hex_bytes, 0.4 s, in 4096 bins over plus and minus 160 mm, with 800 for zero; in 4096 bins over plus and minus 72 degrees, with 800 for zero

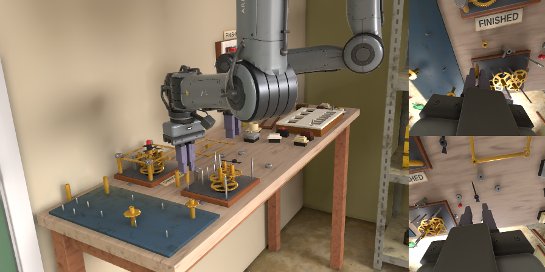R 67 366 1195, 0 100 0, 56 0 83, 26. L -68 383 976, 0 100 0, 82 0 58, 11. Base. Camera 455, -2 30 95, 100 6 0

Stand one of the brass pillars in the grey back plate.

800800800800800800BA17FD7FE8E47F5807801B8B800800800
